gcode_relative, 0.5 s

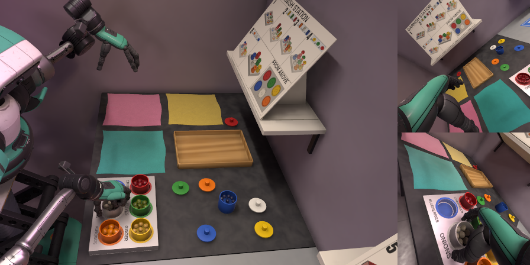R 403 -128 826, 0 0 -100, 79 62 0, 72, tips 14 3 124, 24 90 126, 6 90 125, -10 40 62, -21 39 57. L 417 202 1138, 0 1 -100, -100 -1 0, 96, tips 15 12 123, 21 -106 124, 4 -106 125, -13 -107 122, -28 -104 102. Base. Camera 522 -800 1694, 15 76 -64, 99 -12 10

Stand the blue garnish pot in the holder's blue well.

T1 G91 G1 X0.3 Y0.0 Z15.3 A0.0 B0.0 C0.0 S72.2
T1 M100 (ring) 0.1 1.3 1.6
T1 M100 (little) -0.1 -0.7 1.0
